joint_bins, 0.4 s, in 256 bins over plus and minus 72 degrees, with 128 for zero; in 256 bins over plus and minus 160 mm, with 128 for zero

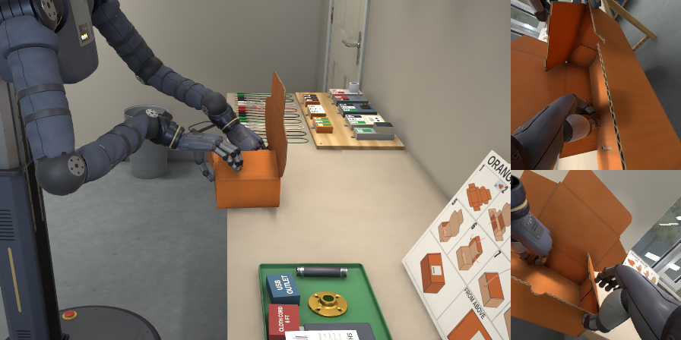R joints 16 30 -66 116 -36 -75 78, 458 -77 935, 47 -2 -88, 88 -2 47, 64, tips 15 10 125, 20 90 125, 4 87 125, -12 85 121, -27 86 109. L joints 25 31 -55 94 17 -43 -14, 542 110 858, 43 24 -87, -49 87 0, 0, tips 17 -58 121, 19 -72 124, 1 -58 130, -12 -54 121, -24 -56 109. Torso joints 835. Base. Camera 524 -1392 1505, 1 92 -40, 100 0 3

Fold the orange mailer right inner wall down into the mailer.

129 129 127 127 130 131 128 160 128 126 128 128 128 127 128 128 128 128 126 128 128 127 128 128 128 128 128 128 128 128 0 128 128 128 128 128 128 128 128 128 128 128 128 128 128 128 128 128 128 128
